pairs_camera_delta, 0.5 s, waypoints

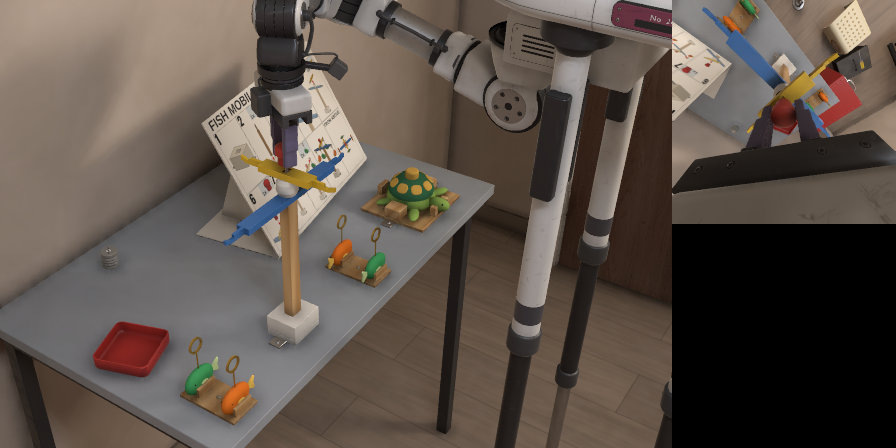R -79 -109 1366, 0 82 57, 43 51 -74, 30. Base. Camera 1040, 0 -82 -57

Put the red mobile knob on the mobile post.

position x=+0 y=+9 z=+6 rotation rx=+0.0 ry=+0.0 rz=+0.1 grip=-30
